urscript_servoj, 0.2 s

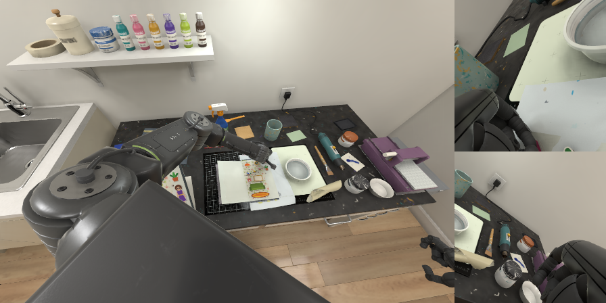R joints -50 52 40 129 70 -39 -9, 377 -380 234, 28 9 -95, 91 28 30, 22, tips 14 15 90, 14 63 92, 6 37 62, -8 34 55, -18 33 50. L joints 64 21 -109 67 28 -39 83, 583 91 13, 0 -1 -100, -100 10 0, 0, tips 14 -34 90, 16 -43 91, 6 -36 63, -9 -34 55, -18 -33 50. Torso joints 801. Base. Head 31 54. Camera 112 36 701, 50 30 -81, 52 -85 0
servoj([-0.8706, 0.9091, 0.7043, 2.2571, 1.2177, -0.6853, -0.1632]) # right
rq_move(185) # right
set_thumb([0.014, 0.015, 0.090]) # right
set_index([0.014, 0.063, 0.092]) # right
set_middle([0.006, 0.037, 0.062]) # right
set_ring([-0.008, 0.034, 0.055]) # right
set_little([-0.018, 0.033, 0.050]) # right
servoj([1.1126, 0.3622, -1.9085, 1.1764, 0.4959, -0.6817, 1.4510]) # left
rq_move(255) # left
set_thumb([0.014, -0.034, 0.090]) # left
set_index([0.016, -0.043, 0.091]) # left
set_middle([0.006, -0.036, 0.063]) # left
set_ring([-0.009, -0.034, 0.055]) # left
set_little([-0.018, -0.033, 0.050]) # left
set_torso([0.801])
set_base([0.000, 0.000, 0.0000])
set_head([0.5494, 0.9498])

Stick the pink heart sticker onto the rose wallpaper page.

servoj([-0.8719, 0.9079, 0.7073, 2.2593, 1.2181, -0.6868, -0.1629]) # right
rq_move(184) # right
servoj([1.1313, 0.3819, -1.9057, 1.2201, 0.5070, -0.7068, 1.4445]) # left
set_thumb([0.015, -0.039, 0.087]) # left
set_index([0.017, -0.037, 0.088]) # left
set_middle([0.006, -0.036, 0.060]) # left
set_ring([-0.009, -0.034, 0.053]) # left
set_little([-0.017, -0.033, 0.048]) # left
set_base([0.000, 0.000, -0.0002])
set_head([0.5481, 0.9488])
